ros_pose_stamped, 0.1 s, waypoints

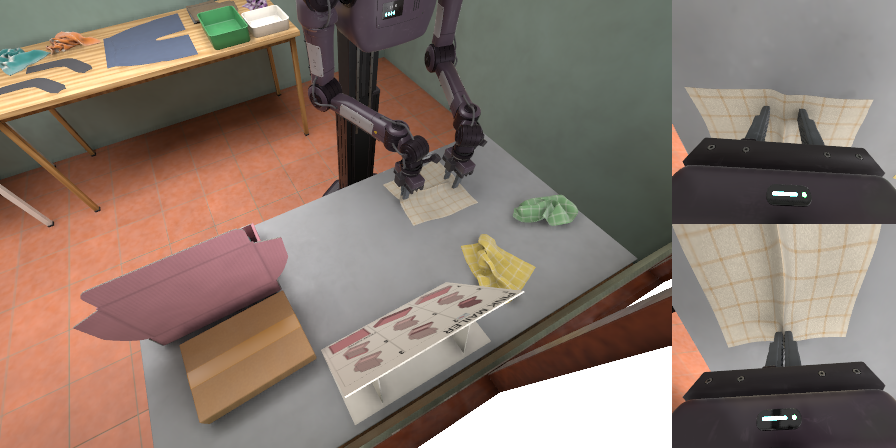R 399 -92 40, 0 0 -100, 100 -5 0, 2. L 407 113 13, 0 0 -100, 100 -5 0, 40. Base. Camera 924 -589 885, -52 22 -83, 45 89 -4
right_pose: {position: {x: 0.3990, y: -0.0917, z: 0.0405}, orientation: {x: -0.723, y: -0.691, z: -0.002, w: 0.000}}
right_gripper: {position: 0.0023}
left_pose: {position: {x: 0.4074, y: 0.1128, z: 0.0132}, orientation: {x: 0.724, y: 0.690, z: 0.000, w: 0.001}}
left_gripper: {position: 0.0401}
base: {forward: 0.0000, left: 0.0000, turn_left: 0.000}

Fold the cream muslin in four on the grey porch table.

right_pose: {position: {x: 0.3987, y: -0.0918, z: 0.0400}, orientation: {x: -0.722, y: -0.691, z: -0.001, w: 0.000}}
right_gripper: {position: 0.0048}
left_pose: {position: {x: 0.4069, y: 0.1129, z: 0.0107}, orientation: {x: 0.723, y: 0.690, z: -0.001, w: -0.003}}
left_gripper: {position: 0.0400}
base: {forward: 0.0000, left: 0.0005, turn_left: 0.000}
